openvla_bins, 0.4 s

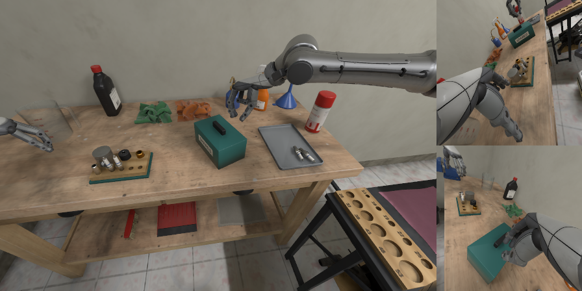R 65 -99 573, -20 81 55, -77 -48 43, 15, tips 16 35 134, 25 66 135, 7 67 136, -11 44 71. L -536 32 476, 0 74 68, -73 46 -50, 104, tips 9 10 133, 25 -112 135, 6 -113 135, -11 -113 131. Base. Head -8 42. Camera 647, 0 -74 -67

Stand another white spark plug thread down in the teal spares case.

184 132 133 149 106 82 38 128 128 128 128 128 128 128 128 128 128 128 128 128 128 128 128 128 128 255 128 128 128 128 128 128 128 128 128 128 128 128 128 128 128 128 128
